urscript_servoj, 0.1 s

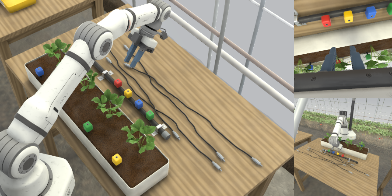R joints 22 61 51 8 108 19, 609 -188 165, -56 36 -75, -62 -78 10, 29. Torso joints 511. Base. Camera -438 -504 1252, 62 15 -77, 24 -97 1
servoj([0.3787, 1.0719, 0.8943, 0.1316, 1.8924, 0.3309])
rq_move(189)
set_torso([0.511])
set_base([0.000, 0.000, 0.0000])

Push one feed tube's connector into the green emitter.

servoj([0.4373, 1.1407, 0.8124, 0.3060, 1.8542, 0.5154])
rq_move(198)
